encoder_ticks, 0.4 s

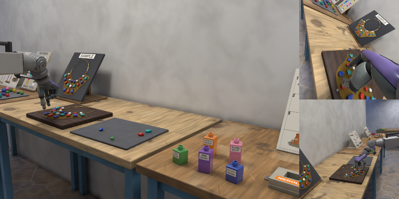R joints -11 86 100 14 -51 -24, 710 177 72, 0 1 -100, 88 48 0, 18, tips 15 22 122, 15 73 123, 6 37 87, -9 32 79, -18 32 71. Torso joints 589. Base. Camera -114 -868 363, 84 51 -21, 52 -86 0
1926,3030,100,2211,1464,1780,18,15,22,122,15,73,123,6,37,87,-9,32,79,-18,32,71,589,0,0,2048

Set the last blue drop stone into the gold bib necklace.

1928,3078,85,2159,1429,1868,28,15,16,122,15,80,123,6,36,87,-9,32,78,-18,32,71,589,0,0,2048
